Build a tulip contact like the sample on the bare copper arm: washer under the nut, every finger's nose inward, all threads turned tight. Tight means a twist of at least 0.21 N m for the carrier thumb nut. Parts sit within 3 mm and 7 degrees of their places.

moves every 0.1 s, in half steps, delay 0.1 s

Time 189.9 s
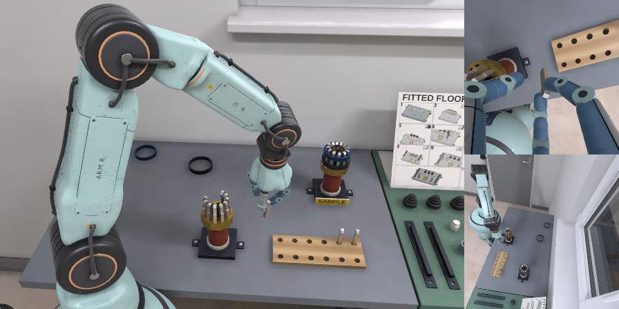C538 R518671428498599514570512430025t500466646i513505649m488505649e456559387

R413438547488448490500
R416440547489450491500
R422446545490454493500
R436462537492462494500
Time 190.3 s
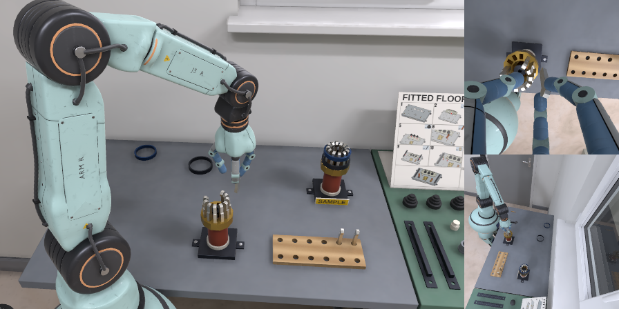C538 R502660436502600506590501456025t500466646i513505649m488505649e445556382

R449482528492470497500
R465512518493478498500
R478542509496482498500
R490562501497486500500
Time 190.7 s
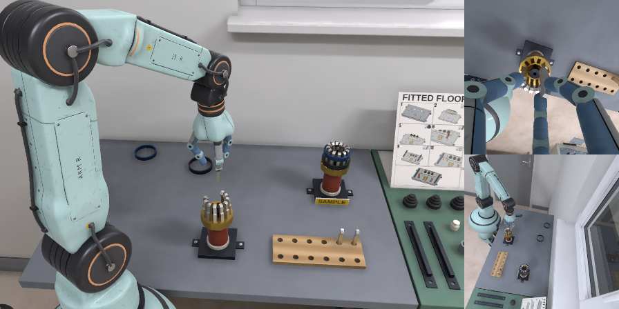C538 R492661441505600501597496477025t500466646i513505649m488505649e441556381

R497568497497488500500
R500558497
R500538497
R500520497
